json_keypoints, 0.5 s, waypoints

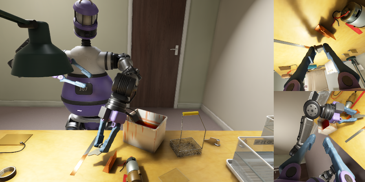R 626 146 237, 5 89 -45, 25 -45 -86, 24. L 767 224 57, 36 -32 -88, 77 64 9, 22. Camera 1204 307 386, -95 5 -31, 4 100 4
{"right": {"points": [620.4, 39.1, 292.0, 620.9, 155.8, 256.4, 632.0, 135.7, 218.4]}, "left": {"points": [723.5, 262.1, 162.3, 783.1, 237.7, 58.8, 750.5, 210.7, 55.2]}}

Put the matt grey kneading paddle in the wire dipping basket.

{"right": {"points": [614.5, 36.5, 295.5, 617.6, 152.2, 256.9, 632.5, 131.3, 220.8]}, "left": {"points": [677.5, 291.9, 201.4, 733.3, 224.0, 119.0, 714.9, 219.3, 112.8]}}
